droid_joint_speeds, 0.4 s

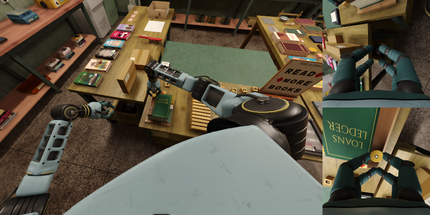R joints 46 26 -50 64 49 -85 -39, 552 -230 117, 0 0 -100, 44 90 1, 19, tips 19 -17 130, 19 19 131, -19 6 126, -19 -5 126. L joints 27 29 -37 95 -123 67 169, 525 74 189, 27 -54 -80, -63 52 -57, 11, tips 19 13 131, 19 -14 131, -19 -14 131, -19 14 131. Torso joints 916. Base. Head -30 60. Camera 112 -33 739, 43 -25 -87, -50 -87 0

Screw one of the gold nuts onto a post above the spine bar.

[-0.20, -0.01, 0.29, 0.16, -0.20, -0.12, 1.55, 0.96, 0.000, 0.000, 0.000, 0.000, 0.000, 0.000, 0.000, 0.000, 0.000, 0.000, 0.000, 0.000, 0.00, 0.00, 0.00, 0.00, 0.00, 0.00, 0.00, 0.90, 0.000, 0.000, 0.000, 0.000, 0.000, 0.000, 0.000, 0.000, 0.000, 0.000, 0.000, 0.000, 0.000, 0.000, 0.000, 0.000, 0.00, 0.00]
